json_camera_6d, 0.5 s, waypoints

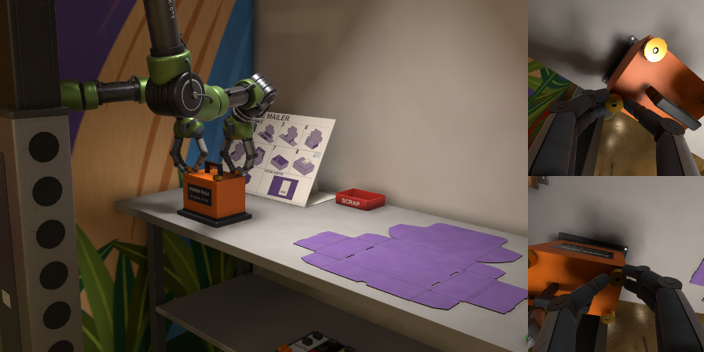R -73 -21 1608, 0 98 22, 88 11 -46, 18, tips 0 -18 145, 12 17 147, -12 17 147. L -217 -28 1639, -1 98 22, 96 7 -27, 18, tips 0 18 145, 12 -17 147, -12 -18 147. Base. Camera 1285, 1 -98 -22
{"right": {"position": [-0.073, -0.021, 1.608], "rotation": [0.472, -0.192, 0.860, 0.882, 0.106, -0.460], "gripper": 0.018, "thumb": [0.000, -0.018, 0.145], "index": [0.012, 0.017, 0.147], "middle": [-0.012, 0.017, 0.147]}, "left": {"position": [-0.217, -0.028, 1.639], "rotation": [0.278, -0.207, 0.938, 0.961, 0.069, -0.269], "gripper": 0.018, "thumb": [0.000, 0.018, 0.145], "index": [0.012, -0.017, 0.147], "middle": [-0.012, -0.018, 0.147]}, "base": [0.000, 0.000, 0.000]}

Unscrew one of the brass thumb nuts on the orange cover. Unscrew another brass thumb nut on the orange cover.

{"right": {"position": [-0.071, -0.021, 1.608], "rotation": [0.996, -0.021, 0.087, 0.090, 0.220, -0.971], "gripper": 0.021, "thumb": [0.000, -0.018, 0.146], "index": [0.012, 0.017, 0.146], "middle": [-0.012, 0.016, 0.147]}, "left": {"position": [-0.219, -0.027, 1.638], "rotation": [0.956, -0.057, 0.286, 0.292, 0.209, -0.933], "gripper": 0.021, "thumb": [0.000, 0.019, 0.145], "index": [0.012, -0.016, 0.147], "middle": [-0.012, -0.016, 0.147]}, "base": [0.000, 0.000, 0.000]}
